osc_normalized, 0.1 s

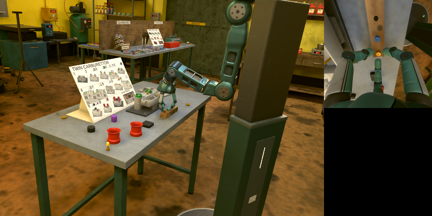R 367 145 58, 0 0 -100, -100 6 0, 27, tips 0 -22 152, 19 11 153, -19 11 153. Base. Camera -726 887 545, 78 -52 -35, -53 -85 7

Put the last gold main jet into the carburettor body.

[-0.002, 0.002, -0.006, 0.000, 0.000, 0.000, 0.77, 0.000, 0.011, 0.000, -0.009, -0.005, 0.000, 0.010, -0.006, 0.000, 0.000, 0.000, 0.000]
